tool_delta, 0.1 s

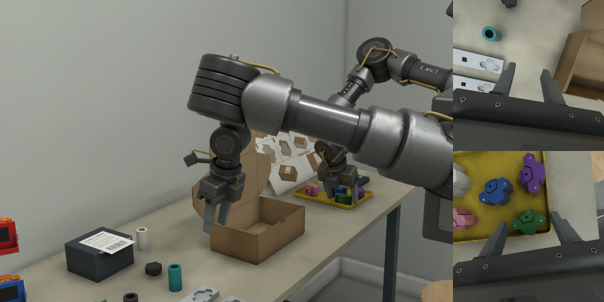R 340 574 1520, 26 90 35, 81 0 -59, 74. L -39 470 1099, -19 97 15, 59 0 81, 44. Base. Camera 607, -1 27 96, 100 3 0

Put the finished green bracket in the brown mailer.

R500500500500500500460 L500500500 B500500500
